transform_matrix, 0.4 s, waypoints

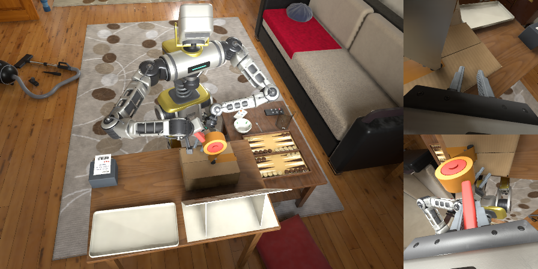R 362 -153 329, -35 57 -74, -28 -82 -49, 22. L 309 -103 120, 37 -65 -66, -87 -50 0, 30. Base. Camera 1025 -552 1215, -54 35 -76, 50 87 4
right matrix: 0.892 -0.282 -0.354 0.362 -0.036 -0.824 0.566 -0.153 -0.451 -0.492 -0.745 0.329; gripper: 0.022
left matrix: 0.330 -0.868 0.372 0.309 -0.573 -0.497 -0.651 -0.103 0.750 0.001 -0.661 0.120; gripper: 0.030
base: 0.000 0.000 0.000

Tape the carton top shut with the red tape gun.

right matrix: 0.889 -0.285 -0.359 0.359 -0.035 -0.824 0.565 -0.164 -0.457 -0.490 -0.742 0.325; gripper: 0.011
left matrix: 0.343 -0.865 0.366 0.310 -0.586 -0.502 -0.637 -0.101 0.734 0.004 -0.679 0.110
